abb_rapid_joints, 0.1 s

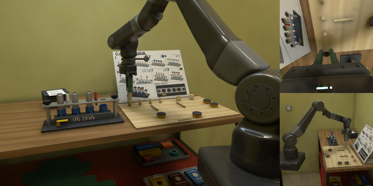R joints -37 53 59 0 69 113, 601 329 95, -1 0 -100, -97 -25 1, 23. Torso joints 435. Base. Camera -409 337 325, 97 -6 -24, -6 -100 -1
MoveAbsJ [-37.2,52.6,58.5,0.2,69.1,112.8], vmax, fine, tool0;
g_MoveTo 23.2;
Set_torso [435.4];
Set_base [0.0,0.0,0.0];

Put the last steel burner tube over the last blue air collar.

MoveAbsJ [-37.6,50.6,57.6,-0.2,71.9,113.3], vmax, fine, tool0;
g_MoveTo 0.1;
Set_base [0.0,-0.1,0.0];
